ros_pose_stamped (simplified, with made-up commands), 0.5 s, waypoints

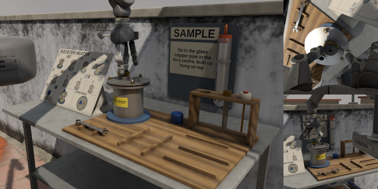R 643 252 214, -1 -3 -100, 79 61 -2, 41, tips 0 -34 176, 30 122 159, 0 31 178, -30 123 158. Base. Camera -30 -565 385, 67 70 -26, 72 -69 0
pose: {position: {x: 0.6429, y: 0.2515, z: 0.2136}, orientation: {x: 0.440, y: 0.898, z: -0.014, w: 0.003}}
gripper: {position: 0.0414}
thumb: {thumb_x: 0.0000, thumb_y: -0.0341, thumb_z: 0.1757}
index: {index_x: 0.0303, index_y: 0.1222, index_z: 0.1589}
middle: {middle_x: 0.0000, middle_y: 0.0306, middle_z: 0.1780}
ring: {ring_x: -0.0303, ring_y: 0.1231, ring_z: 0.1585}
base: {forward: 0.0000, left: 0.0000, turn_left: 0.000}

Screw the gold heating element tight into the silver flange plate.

pose: {position: {x: 0.6444, y: 0.2501, z: 0.2136}, orientation: {x: 0.794, y: 0.607, z: -0.012, w: 0.011}}
gripper: {position: 0.0252}
thumb: {thumb_x: 0.0000, thumb_y: -0.0144, thumb_z: 0.1703}
index: {index_x: 0.0303, index_y: 0.1074, index_z: 0.1699}
middle: {middle_x: 0.0000, middle_y: 0.0009, middle_z: 0.1675}
ring: {ring_x: -0.0303, ring_y: 0.1078, ring_z: 0.1698}
base: {forward: 0.0001, left: 0.0000, turn_left: 0.000}
